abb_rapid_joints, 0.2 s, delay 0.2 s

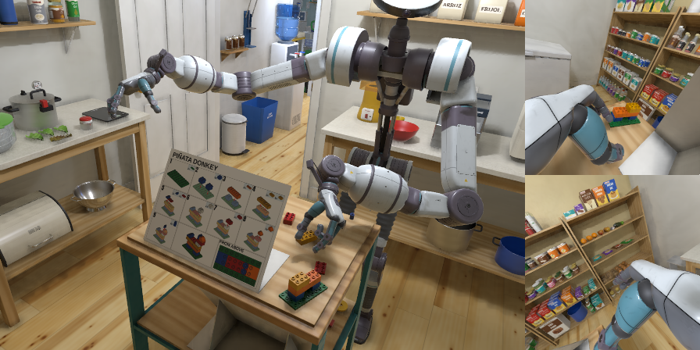R joints 14 65 21 88 83 -52 44, 680 -692 1202, 52 62 -59, 77 -64 0, 119, tips 21 -14 152, 30 130 154, 6 130 155. L joints 46 20 -62 109 -18 -99 138, 688 -6 949, 68 -28 -67, -39 -92 -1, 33, tips 22 -21 153, 21 -95 155, 9 -54 92. Torso joints 548. Base. Camera 1573 312 1628, -78 -43 -45, -51 86 6
T_ROB_R: MoveAbsJ [14.0,65.3,21.3,88.2,83.2,-51.5,44.5], vmax, fine, tool0;
T_ROB_R: g_MoveTo 119.0;
T_ROB_R: Set_thumb [21.3,-13.6,151.9];
T_ROB_R: Set_index [29.9,129.6,153.6];
T_ROB_R: Set_middle [5.8,130.3,154.5];
T_ROB_L: MoveAbsJ [45.9,20.3,-61.6,109.0,-18.2,-98.7,138.0], vmax, fine, tool0;
T_ROB_L: g_MoveTo 33.3;
T_ROB_L: Set_thumb [21.6,-20.7,153.1];
T_ROB_L: Set_index [21.3,-94.8,155.0];
T_ROB_L: Set_middle [9.0,-54.1,92.5];
Set_torso [547.6];
Set_base [0.0,0.0,0.0];

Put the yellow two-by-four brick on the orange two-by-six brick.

T_ROB_R: MoveAbsJ [14.0,65.3,21.3,88.2,83.2,-51.5,44.6], vmax, fine, tool0;
T_ROB_R: Set_thumb [21.2,-13.5,151.9];
T_ROB_R: Set_index [30.0,129.5,153.6];
T_ROB_R: Set_middle [5.7,130.2,154.5];
T_ROB_L: MoveAbsJ [41.7,20.7,-65.9,120.3,-18.5,-109.0,134.4], vmax, fine, tool0;
T_ROB_L: g_MoveTo 33.4;
T_ROB_L: Set_thumb [21.8,-20.4,153.3];
T_ROB_L: Set_index [21.2,-94.9,155.0];
T_ROB_L: Set_middle [9.0,-54.3,92.0];
Set_base [0.0,0.1,0.0];
